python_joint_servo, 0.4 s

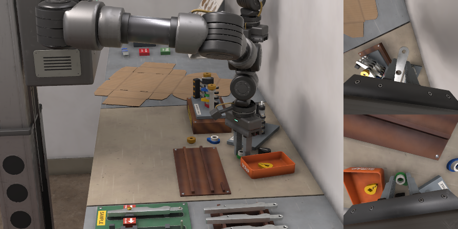R joints 88 12 -116 84 -63 0 135, 538 -124 17, 0 0 -100, -46 89 0, 30. L joints 111 18 -128 79 -63 25 25, 616 231 187, 0 0 -100, 81 -58 0, 23. Torso joints 752. Base. Camera 269 -1597 730, 4 93 -37, 100 -5 -2
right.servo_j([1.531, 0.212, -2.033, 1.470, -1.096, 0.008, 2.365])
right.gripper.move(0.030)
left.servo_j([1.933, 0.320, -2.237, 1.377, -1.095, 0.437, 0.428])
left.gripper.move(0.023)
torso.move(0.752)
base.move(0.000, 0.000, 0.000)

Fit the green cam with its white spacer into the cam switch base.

right.servo_j([1.627, 0.227, -1.985, 1.545, -1.168, 0.066, 2.415])
right.gripper.move(0.024)
left.servo_j([1.922, 0.323, -2.232, 1.377, -1.094, 0.426, 0.427])
left.gripper.move(0.013)
torso.move(0.757)
